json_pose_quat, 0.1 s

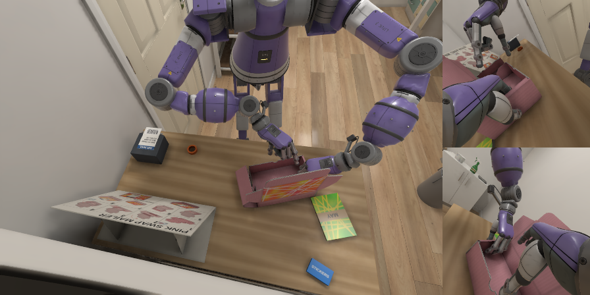R 430 30 126, 34 16 -93, 61 71 35, 65, tips 15 -8 124, 15 101 125, 6 43 74, -10 40 66. L 459 134 27, -1 -13 -99, 4 99 -13, 3, tips 15 -45 123, 21 -65 124, 4 -62 124, -12 -60 120. Base. Camera 813 -128 828, -53 -8 -84, 1 99 -10
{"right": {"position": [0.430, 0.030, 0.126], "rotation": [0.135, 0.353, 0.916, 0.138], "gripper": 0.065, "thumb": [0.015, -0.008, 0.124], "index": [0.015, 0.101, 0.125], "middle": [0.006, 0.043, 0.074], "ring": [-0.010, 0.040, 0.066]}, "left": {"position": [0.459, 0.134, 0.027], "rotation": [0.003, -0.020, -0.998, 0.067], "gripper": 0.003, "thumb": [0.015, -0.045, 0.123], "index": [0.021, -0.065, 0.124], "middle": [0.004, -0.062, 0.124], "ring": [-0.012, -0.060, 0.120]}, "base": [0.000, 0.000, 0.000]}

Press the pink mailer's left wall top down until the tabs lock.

{"right": {"position": [0.430, 0.046, 0.127], "rotation": [0.152, 0.281, 0.934, 0.162], "gripper": 0.046, "thumb": [0.015, 0.005, 0.121], "index": [0.015, 0.087, 0.120], "middle": [0.006, 0.044, 0.074], "ring": [-0.010, 0.039, 0.067]}, "left": {"position": [0.459, 0.134, 0.028], "rotation": [0.003, -0.020, -0.998, 0.068], "gripper": 0.000, "thumb": [0.014, -0.064, 0.113], "index": [0.020, -0.049, 0.119], "middle": [0.004, -0.055, 0.121], "ring": [-0.012, -0.055, 0.118]}}
